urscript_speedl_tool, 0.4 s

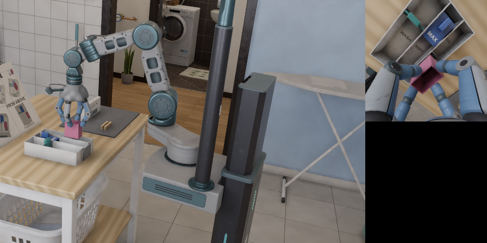R -363 672 1596, 0 100 -1, 25 1 97, 32, tips 0 -24 157, 38 0 158, 0 27 158, -38 0 158. Base. Camera 797, 4 36 93, 99 -11 0

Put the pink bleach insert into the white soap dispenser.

speedl(in_tool([0.002, 0.001, 0.026, 0.00, 0.00, 0.00]), a=5)
rq_move(228)
set_thumb([0.000, 0.000, 0.000])
set_index([0.000, 0.000, 0.000])
set_middle([0.000, 0.000, 0.000])
set_ring([0.000, 0.000, 0.000])
set_base([0.000, 0.000, 0.000])
